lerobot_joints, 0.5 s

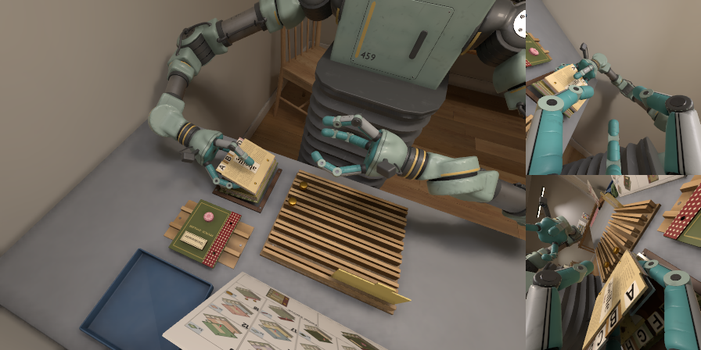R joints 39 59 -52 90 -59 78 -113, 445 -206 78, -2 96 -27, -1 -27 -96, 65, tips 0 -41 147, 35 20 146, -35 21 147. L joints 48 42 -62 128 -85 24 -41, 383 -47 216, 6 -100 -2, 0 -2 100, 65, tips 0 40 147, 35 -20 147, -35 -20 147. Torso joints 318. Base. Camera 770 4 588, -53 -26 -81, -47 88 2
{"right_j1.pos": 39.4, "right_j2.pos": 59.4, "right_j3.pos": -52.3, "right_j4.pos": 89.9, "right_j5.pos": -58.9, "right_j6.pos": 77.9, "right_j7.pos": -113.3, "right_grip.pos": 46, "right_thumb_x.pos": 0.0, "right_thumb_y.pos": -40.5, "right_thumb_z.pos": 146.7, "right_index_x.pos": 35.2, "right_index_y.pos": 20.4, "right_index_z.pos": 146.3, "right_middle_x.pos": -34.8, "right_middle_y.pos": 20.6, "right_middle_z.pos": 146.7, "left_j1.pos": 48.4, "left_j2.pos": 42.3, "left_j3.pos": -61.9, "left_j4.pos": 127.7, "left_j5.pos": -84.9, "left_j6.pos": 23.6, "left_j7.pos": -41.2, "left_grip.pos": 45, "left_thumb_x.pos": 0.0, "left_thumb_y.pos": 40.1, "left_thumb_z.pos": 146.5, "left_index_x.pos": 35.1, "left_index_y.pos": -20.4, "left_index_z.pos": 146.8, "left_middle_x.pos": -34.9, "left_middle_y.pos": -19.9, "left_middle_z.pos": 146.7, "t1.pos": 317.5, "forward.pos": 0.0, "left.pos": 0.0, "turn_left.pos": 0.0}

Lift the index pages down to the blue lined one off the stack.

{"right_j1.pos": 39.1, "right_j2.pos": 58.8, "right_j3.pos": -52.6, "right_j4.pos": 90.4, "right_j5.pos": -59.5, "right_j6.pos": 76.6, "right_j7.pos": -112.5, "right_grip.pos": 44, "right_thumb_x.pos": 0.0, "right_thumb_y.pos": -40.5, "right_thumb_z.pos": 146.7, "right_index_x.pos": 35.0, "right_index_y.pos": 19.7, "right_index_z.pos": 146.0, "right_middle_x.pos": -34.8, "right_middle_y.pos": 15.6, "right_middle_z.pos": 145.7, "left_j1.pos": 48.4, "left_j2.pos": 42.3, "left_j3.pos": -61.9, "left_j4.pos": 127.7, "left_j5.pos": -84.9, "left_j6.pos": 23.6, "left_j7.pos": -41.2, "left_grip.pos": 46, "left_thumb_x.pos": 0.0, "left_thumb_y.pos": 40.2, "left_thumb_z.pos": 146.5, "left_index_x.pos": 34.5, "left_index_y.pos": -20.8, "left_index_z.pos": 146.8, "left_middle_x.pos": -35.0, "left_middle_y.pos": -20.1, "left_middle_z.pos": 146.6, "t1.pos": 317.6, "forward.pos": 0.0, "left.pos": 0.0, "turn_left.pos": 0.0}
